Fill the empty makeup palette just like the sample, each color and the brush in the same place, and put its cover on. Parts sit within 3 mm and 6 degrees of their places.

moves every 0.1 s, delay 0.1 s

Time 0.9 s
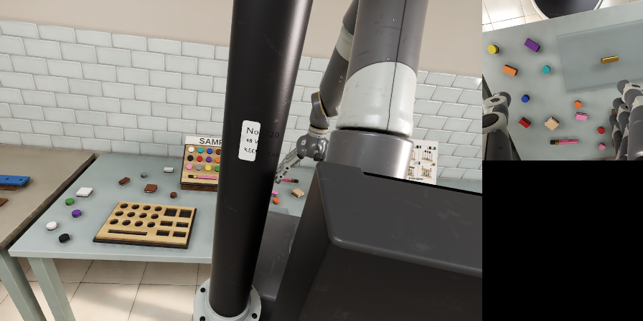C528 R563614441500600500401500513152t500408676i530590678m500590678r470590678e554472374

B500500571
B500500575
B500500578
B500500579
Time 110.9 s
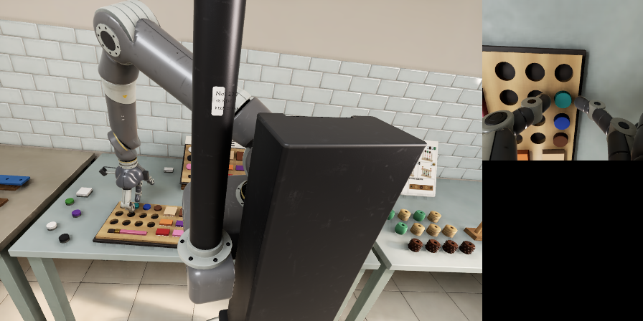C528 R412660442500600505501495600035t500470676i530623659m500528678r470622659e443509393

R500499500i500503497
R497495499500499500500i500504496r500501499
R492491496500497500500t500499500m500501499
R477492488500491500500
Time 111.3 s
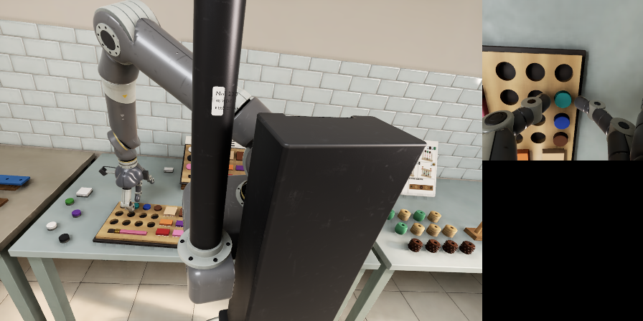C528 R412659442500600505500495600035t500470676i530622660m500528678r470624657e443508392

R462495481500485500500i500503497m500501500r500501500
R454498477500483499500t500499500
R451499476500482500500
R452500476500481500500
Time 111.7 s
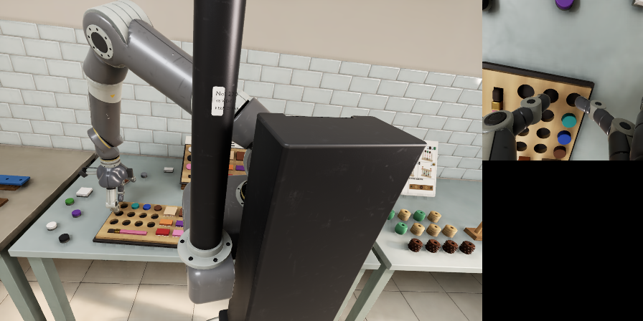C528 R394657434499600505477495597038t500469676i530621660m500530678r470626656e439512385

R452500476500481500500i500503497
R451501475500481500500
R451501476500482501500
R453501477500483501500i500503497e490524491
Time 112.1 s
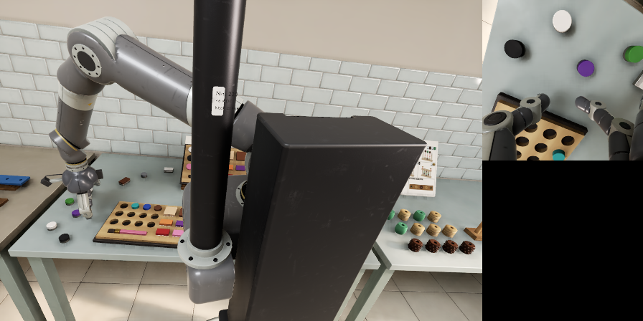C528 R373657423498600504450495587038t500468676i530620661m500530678r470625657e434521381

R457501479500483501500e490526492
R465503482500486501500i500503497
R475504488500491501500i500503497
R487505494500495501500i500506494
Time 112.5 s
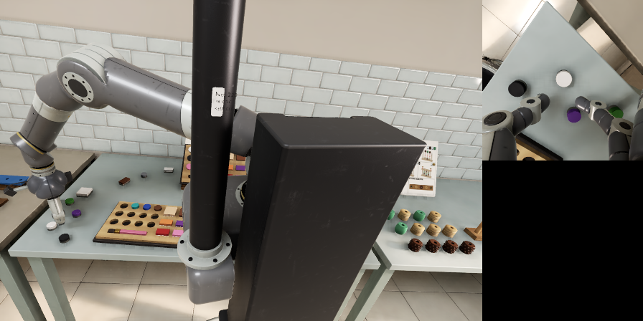C528 R355658415497600504432495573038t500468676i530618663m500530678r470625657e430532378

R495504498
R499503500
hold
hold
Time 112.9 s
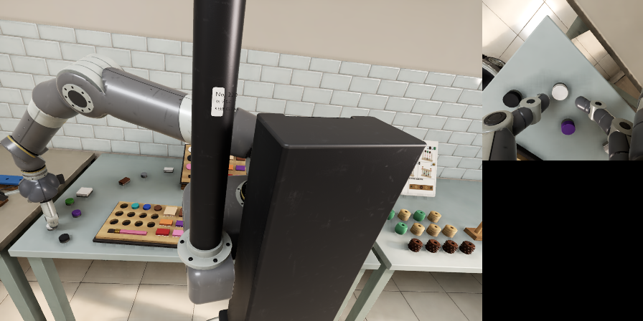C528 R353660414497600504430495571038t500468676i530619662m500530678r470625657e429534379

hold
R500503497
R499507495
R499510496
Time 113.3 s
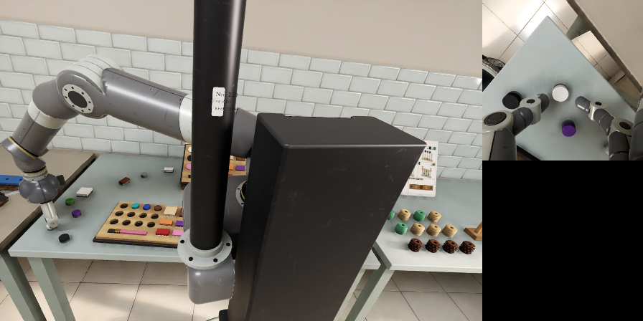C528 R353661413496600504430495571038t500468676i530619662m500530678r470625657e429535378

R500510498t500504500m500496500
R501508500t500505500m500495500
R500504500m500495500
R500501500t500505500m500495500
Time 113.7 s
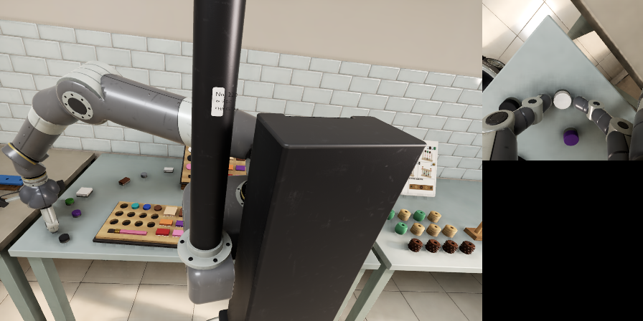C528 R353665412497600504430495571030t500472676i530619662m500525678r470625657e429537378

R500501500t500505500m500495500
Rt500505500m500495500
Rt500501500m500498499
Rt500502499i500503497m500495498r500497502
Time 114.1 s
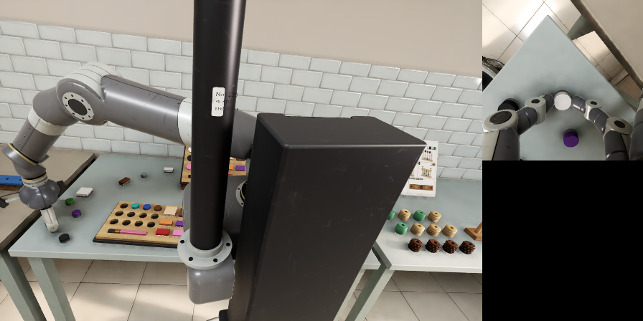C528 R353665412496600504430495571024t500475676i530619662m500523679r470625657e429538378

Ri500501499r500495504
R501499500t500504499i500499500m500494498r500495504
R502492501r500499501
R506484503
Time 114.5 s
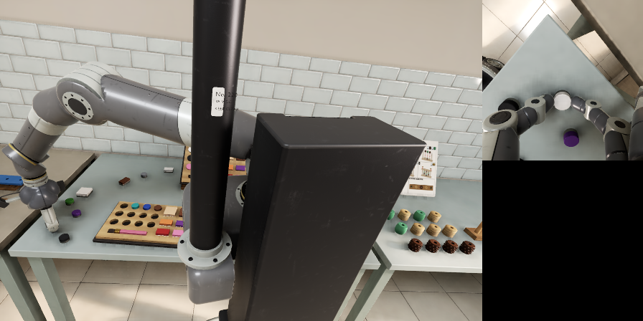C528 R353664412496600504430495571024t500475676i530614666m500522678r470615665e429536378

R520481513t500503499i500503497r500502498
R536483523
R546489530
R550495531i500505496m500494499r500496503
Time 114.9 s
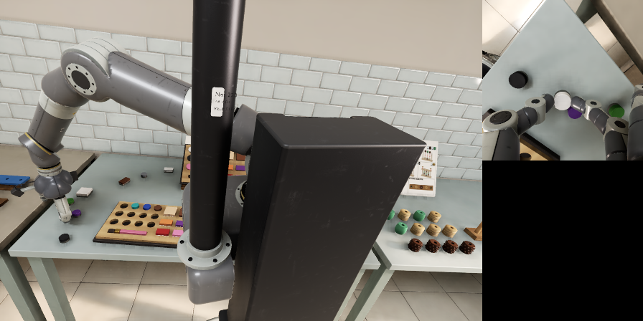C528 R367657421496600504430494571024t500475676i530611668m500522678r470617664e434522383

R551499531
R550499532
R549499531
R546499529
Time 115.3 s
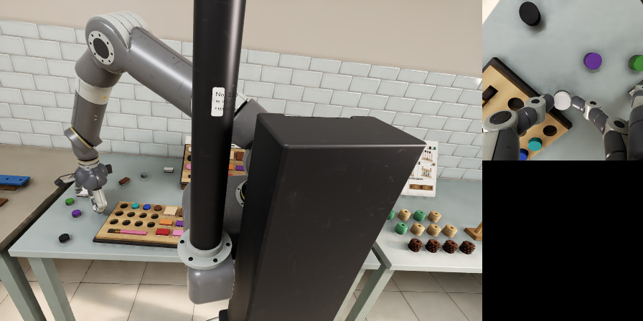C528 R389657435496600504430494571024t500475676i530612668m500522678r470613667e441511394

R537500523
R527500516e509493513
R516500510e504497506
R508500505e502499503
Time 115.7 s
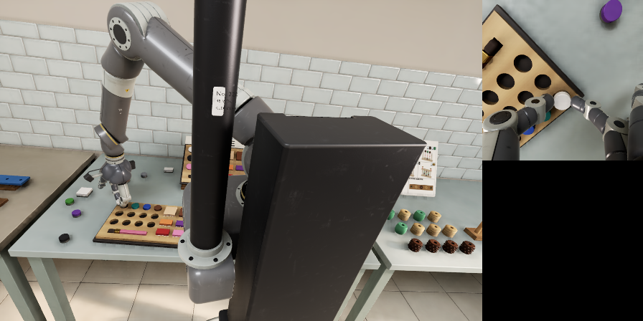C528 R401657442496600504430494571024t500475676i530612668m500522678r470613667e446507400

R503500503e500500501
hold
hold
R500500499
hold
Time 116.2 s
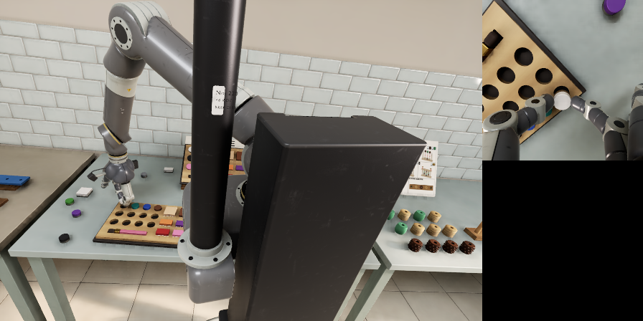C528 R402657443496600504430495571024t500475676i530612668m500522678r470613667e446507400

R500503500
R500506500
R500507500
R500506500
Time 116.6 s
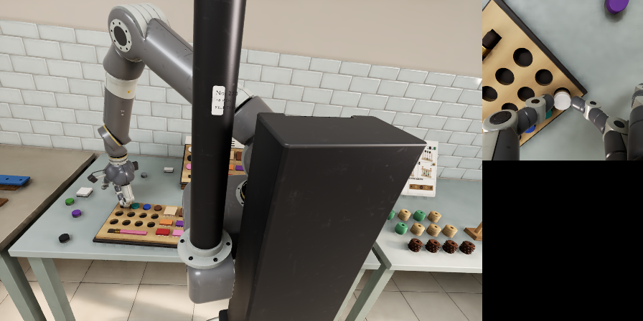C528 R402659443497600504430495571024t500475676i530612668m500522678r470613667e446509401

R501504500
R501502500
hold
hold
R500501499
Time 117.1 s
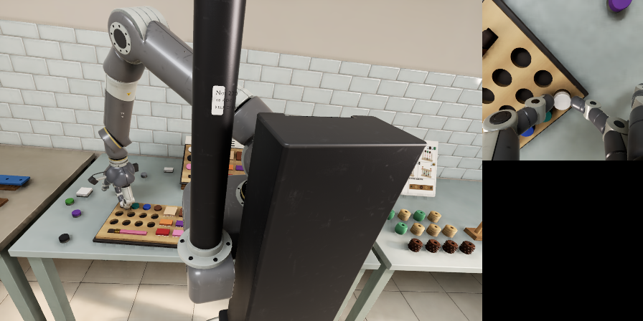C528 R402660443496600504430495571024t500475676i530612668m500522678r470612667e445510401

Ri500504497m500496498
Rt500501500i500501499m500498500
R500500500t500499500i500501500m500501500
Rt500497500m500502500
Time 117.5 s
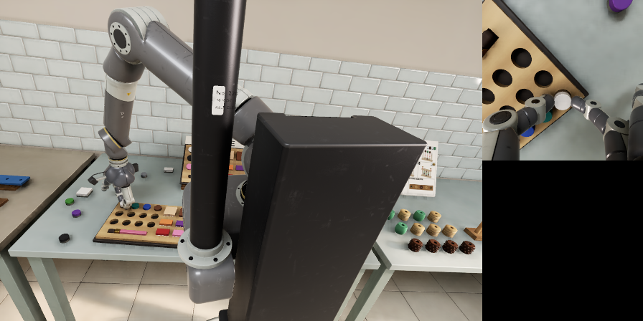C528 R402660443496600504430495571024t500475676i530611668m500523679r470612667e445510401

Rt500496500m500503499
Rt500495500i500499500m500504500
Rt500494500i500507495m500504500r500506496
Rt500494500i500510492r500509493
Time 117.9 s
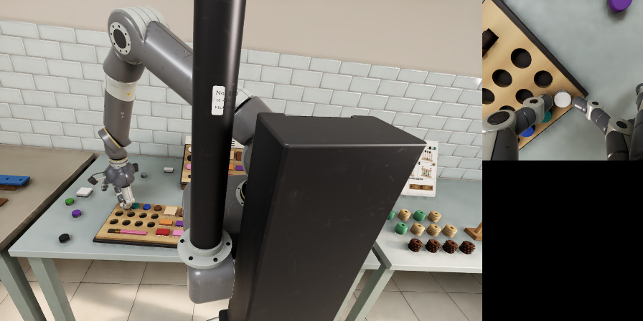C528 R402660443496600504430495571031t500472676i530611668m500527678r470613667e445510401

Ri500510492r500509492
Rt500496501i500506495r500506494
Ri500505496r500504496
Ri500505496
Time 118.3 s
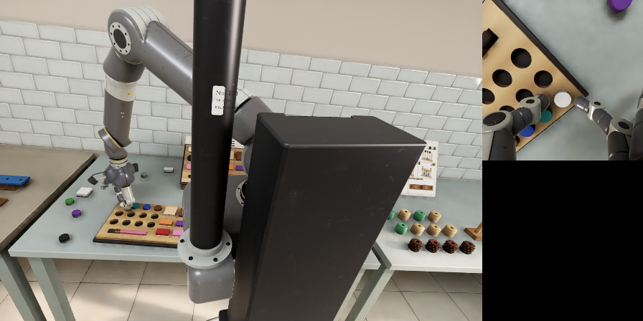C528 R402660443496600504430495571038t500467676i530620661m500528679r470622659e445510401

Ri500503497r500502499
Rt500499500i500502498
Ri500503497
R500499500m500501499
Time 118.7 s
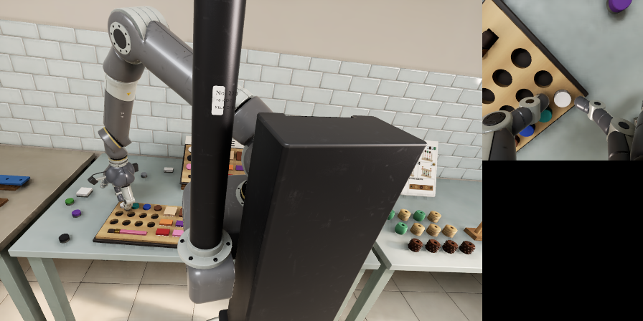C528 R402660443496600504430495571038t500467676i530622660m500528679r470625657e445510401

R501492500
R504482501t500501500i500504496m500501500
R517471504
R533467508
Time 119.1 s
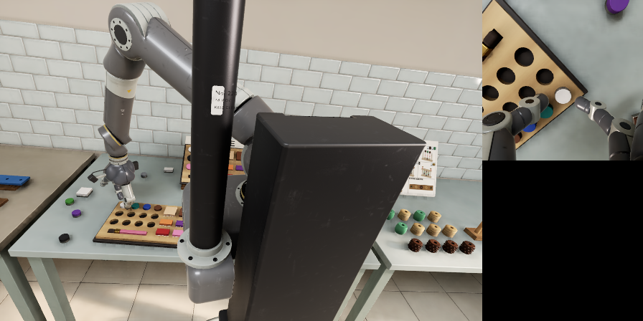C528 R404655443496600504430495571039t500467676i530622659m500529678r470625657e449503400

R548475511t500501500i500504496
R558488513
R561496514
R561499514
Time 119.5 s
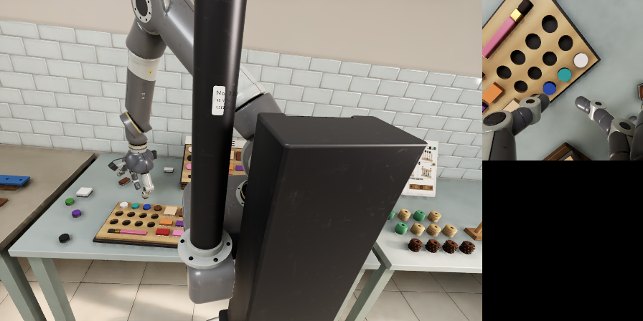C528 R426646448496600504430494571039t500468676i530622660m500530678r470625657e463491406

R561500513
R562500513
R562500514
R562500513
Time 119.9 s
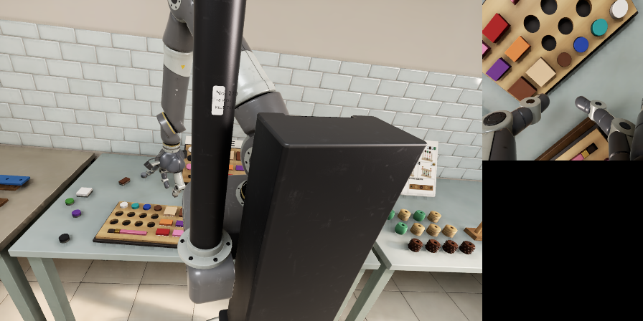C528 R453646453496600504430494571038t500468676i530622660m500530678r470625657e478486417

R561500513
R561500513
R561500514
R561500514e541498515
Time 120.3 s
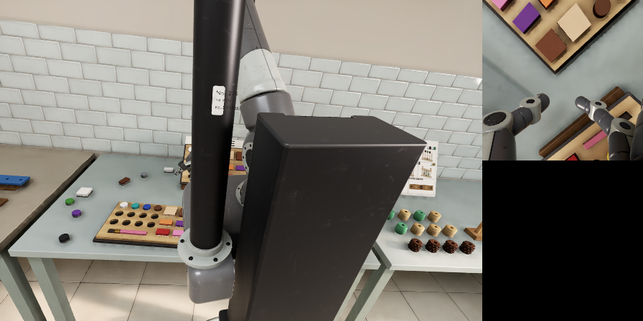C528 R480646459496600504430494571038t500468676i530622660m500530678r470625657e497484425

R562500514e541499512
R562500513
R561500513
R561500513
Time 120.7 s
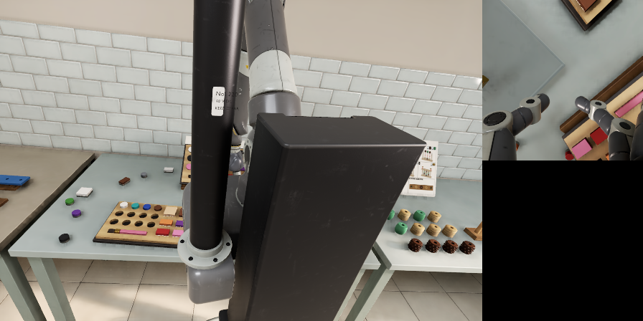C528 R507646465496600504430494571038t500468676i530622660m500530678r470625657e517483430

R561500513
R561500514
R562502514
R561504513
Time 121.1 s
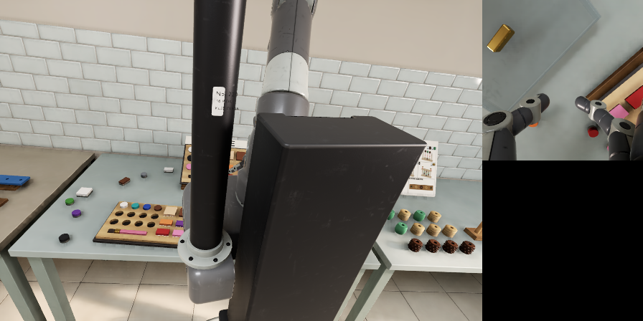C528 R534646470496600504430495571038t500468676i530622660m500530678r470625657e536485431

R556513512
R548522511
R532527507
R516526503
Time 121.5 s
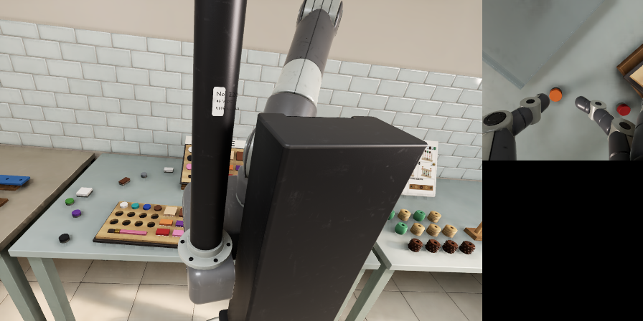C528 R557653475496600503430495571038t500468676i530622660m500530678r470625657e552494435

R505518501
R501509501
R499503500
hold
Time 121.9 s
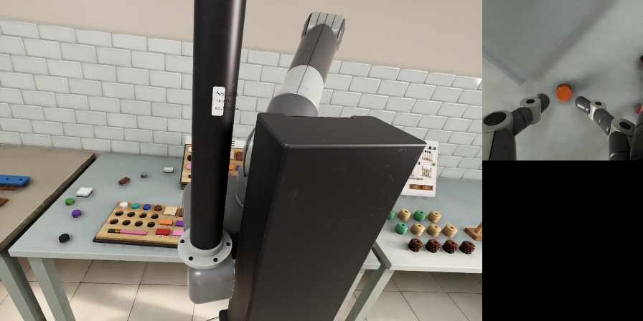C528 R560660476496600504430495571038t500468676i530622660m500530678r470625657e553499438

hold
R500500500
hold
R498504500
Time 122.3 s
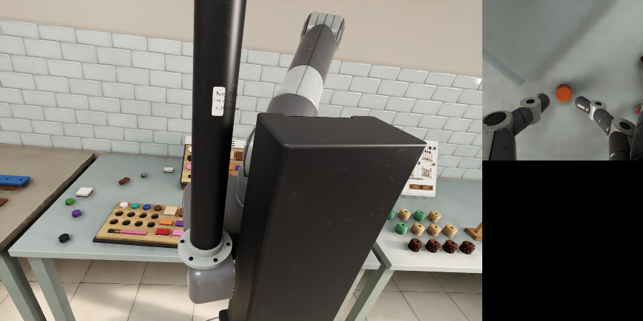C528 R559660476496600504430495571038t500468676i530622660m500530678r470625657e553499438

R496508501500499500500
R497510501
R498510500t500504500i500503497m500496500
R500507499t500505500m500495500
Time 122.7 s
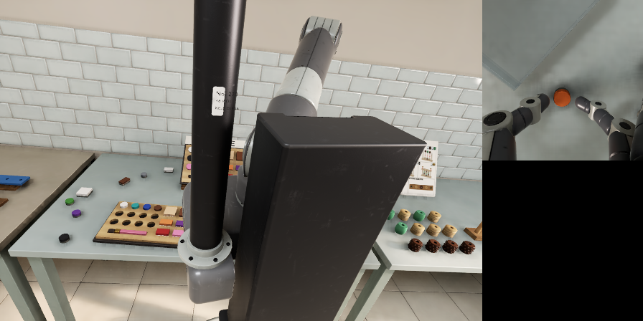C528 R558664476496600504429495571037t500469676i530622660m500529678r470625657e553502440

R500504500t500505500m500495500
R500502500t500505500m500495500
R500501500t500505500m500495500
R500501500t500505500m500495500
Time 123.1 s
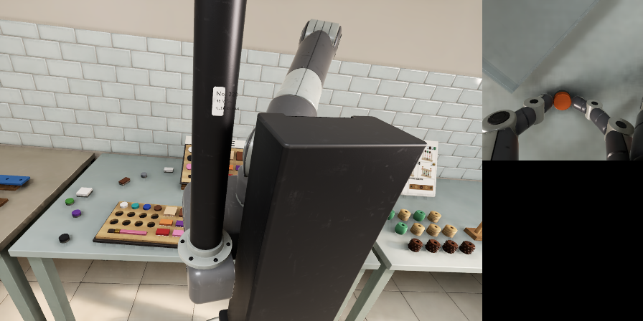C528 R558665476496600504429495571025t500475676i530621660m500523679r470625657e553503441

Rt500501500i500503497m500497499
Rt500502499i500501499m500495498r500497503
Ri500499501r500495504
R500499500t500504499i500498501m500494498r500494505
R500491500i500498501r500495504
R498481499r500494504
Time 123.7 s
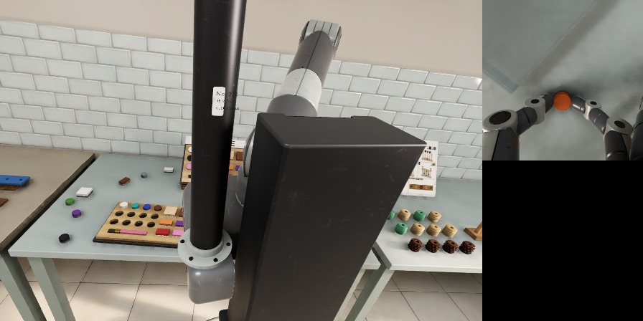C528 R558665476496600504429495571024t500475676i530618663m500522678r470619662e553502440

R489467495500501500500i500494504r500495504
R477458491r500495503
R462464486499502500500i500495504r500496503e465467482
R449477482499503500500e459475487
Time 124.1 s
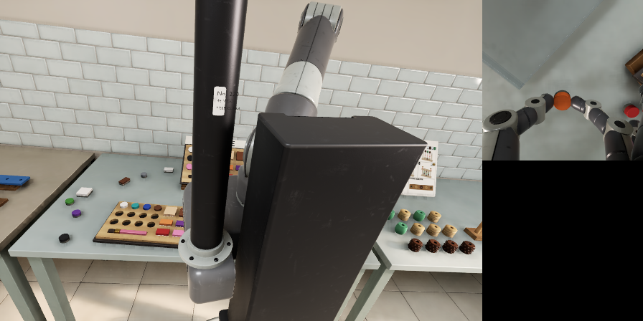C528 R551650473497600504430494571024t500475676i530612666m500522678r470613666e543488432

R443490480499504500500e458484492
R441497478500504500500e458490495
R441499477500504500500e458493496
R441500478499503500500e458495495
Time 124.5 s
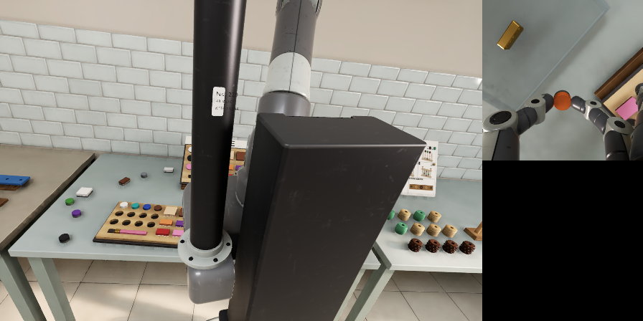C528 R526646464497600504435495576024t500475676i530611668m500522678r470611668e525482429

R441500478499503501500e456497493
R442500478500503501500e455497490
R442500478500503500500e455498487
R441500478499503500500
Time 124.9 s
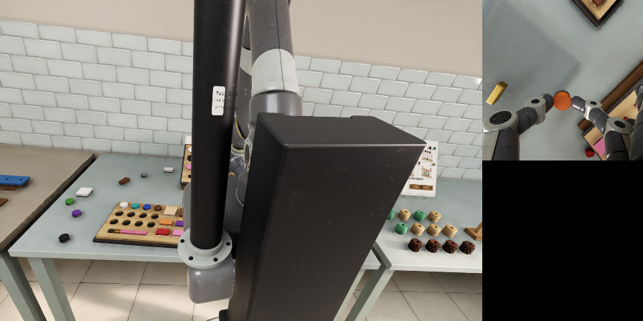C528 R500645455497600504439495579024t500475676i530611668m500522678r470611668e504481425

R443500478499503501500
R444500479500503501500
R445500479500503500500
R444500479500503500500
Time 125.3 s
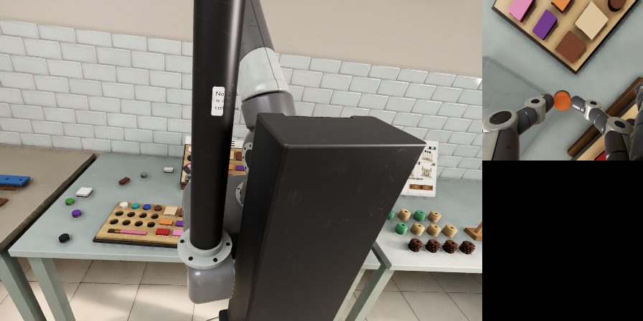C528 R475646446497600504443495582024t500475676i530611668m500522678r470611668e485482416

R442500479500504501500
R443501479500504501500
R445506480500503500500
R447513480500502500500
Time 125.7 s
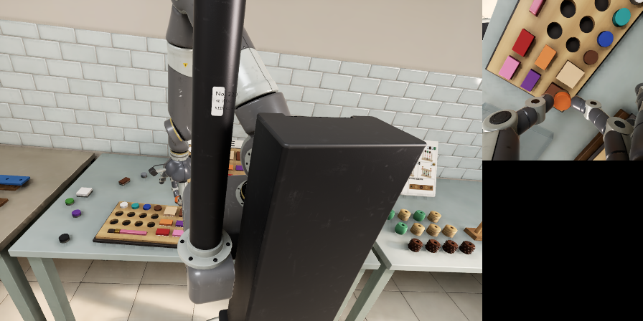C528 R450646437497600504448495585024t500475676i530611668m500522678r470611668e467485403

R461519485501502501500
R479522492
R492517497
R498510500
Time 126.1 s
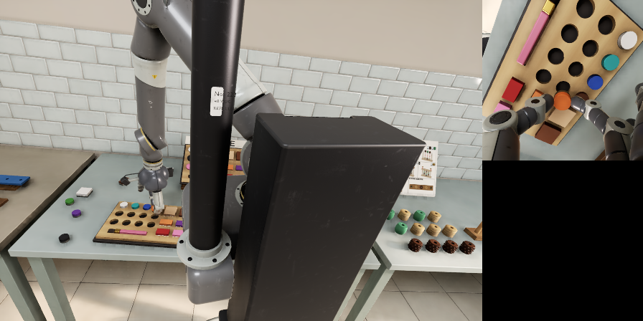C528 R435655431497600505450495587024t500475676i530611668m500522678r470611668e457493400

R500504500
R500501500500500500500
hold
hold
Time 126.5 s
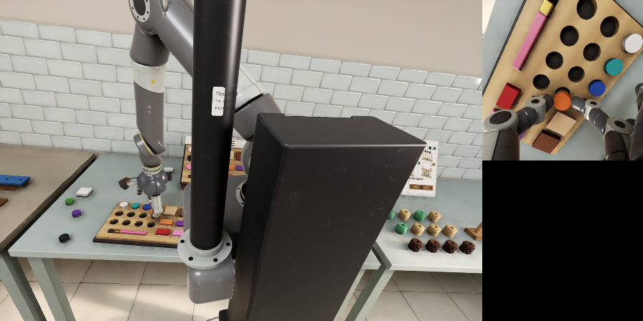C528 R435656431497600504450495587024t500475676i530611668m500522678r470611668e457494401

R501503501
R501506502
R500508502
R500507501
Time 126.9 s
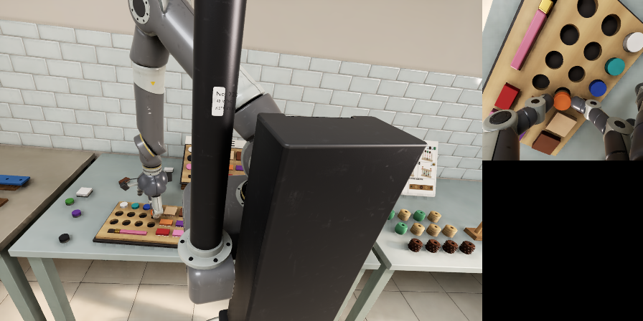C528 R435658432497600504450495586024t500475676i530611668m500522678r470611668e456496403

R500505500
hold
hold
R500501500
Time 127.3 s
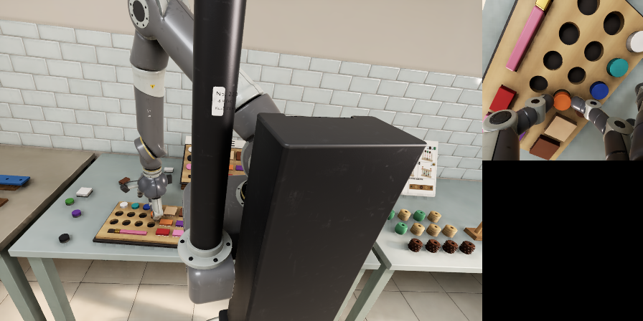C528 R435660432497600504450495587024t500475676i530611668m500522678r470611668e455497404

R500502500t500503499m500496499
Rt500501500m500499500
R500501500t500499500m500501500
Rt500497500m500502500
Rt500496500m500503499
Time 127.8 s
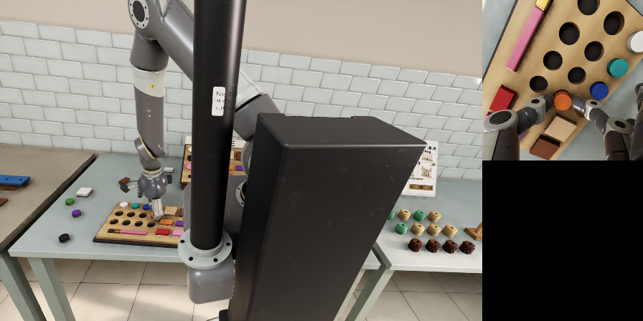C528 R435660432497600504450495587026t500475676i530611668m500524679r470611668e455497404

Rt500495500m500504499
Rt500494501i500507495m500504500r500507495
Rt500494500i500510492r500510492
Rt500494501i500510492r500510492
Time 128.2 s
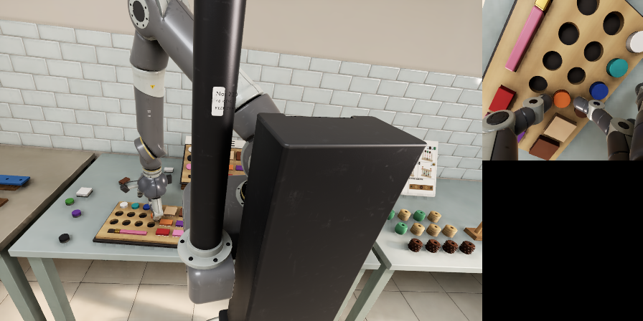C528 R435660432497600504450495587033t500472675i530614665m500528678r470614666e455497404

Ri500507494r500507494
Rt500496501i500505496r500505496
Rt500496501
hold
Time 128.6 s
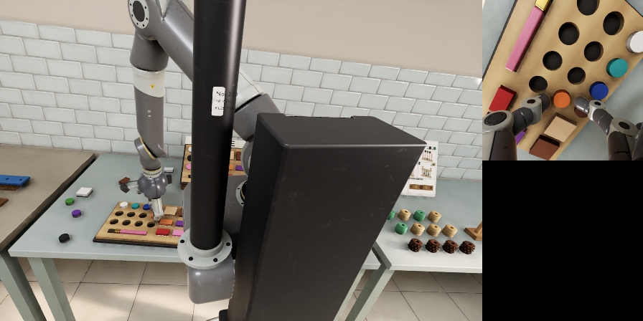C528 R435660432497600504450495587036t500469675i530625657m500528678r470624657e455497404

R500500499t500495501m500501500
R498493499t500495501
R492486499
R474485500500498500500t500501500e491497477
R455488500500495500500t500503500
